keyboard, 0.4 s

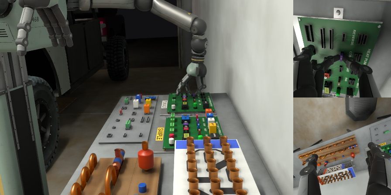R -252 74 789, 0 100 0, 37 0 93, 126, tips 0 -75 145, 23 74 147, 0 74 147, -23 74 147. L 200 408 1488, -12 99 1, 99 12 -9, 3, tips 0 9 144, 23 -77 145, 0 -11 147, -23 -77 145. Base. Camera 448, -2 27 96, 100 6 0

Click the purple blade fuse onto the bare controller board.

R> s1 L> a31 r33 s4 l1 z8 thumb 0 7 0 index 0 -6 -3 middle 0 -6 0 ring 0 -5 -3
